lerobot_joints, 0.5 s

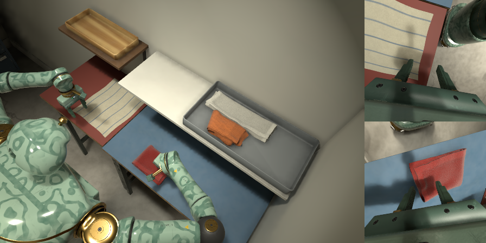R joints 104 57 -106 125 -119 72 -130, 443 -185 843, 11 25 -96, 1 97 26, 52. L joints 84 76 -74 123 -120 102 -77, 414 318 880, -2 -15 -99, -100 2 1, 60. Torso joints 234. Base. Camera 97 -479 1960, 45 29 -84, 60 -80 5
{"right_j1.pos": 104.4, "right_j2.pos": 57.3, "right_j3.pos": -106.1, "right_j4.pos": 125.3, "right_j5.pos": -118.6, "right_j6.pos": 72.3, "right_j7.pos": -129.5, "right_grip.pos": 48, "left_j1.pos": 83.5, "left_j2.pos": 76.1, "left_j3.pos": -73.6, "left_j4.pos": 123.2, "left_j5.pos": -120.0, "left_j6.pos": 102.3, "left_j7.pos": -76.6, "left_grip.pos": 55, "t1.pos": 233.8, "forward.pos": 0.0, "left.pos": 0.0, "turn_left.pos": 0.0}

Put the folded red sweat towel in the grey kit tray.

{"right_j1.pos": 102.1, "right_j2.pos": 55.4, "right_j3.pos": -107.5, "right_j4.pos": 124.7, "right_j5.pos": -122.8, "right_j6.pos": 71.2, "right_j7.pos": -126.7, "right_grip.pos": 52, "left_j1.pos": 83.5, "left_j2.pos": 76.1, "left_j3.pos": -73.6, "left_j4.pos": 123.2, "left_j5.pos": -120.0, "left_j6.pos": 102.3, "left_j7.pos": -76.6, "left_grip.pos": 55, "t1.pos": 233.8, "forward.pos": 0.1, "left.pos": 0.0, "turn_left.pos": 0.0}
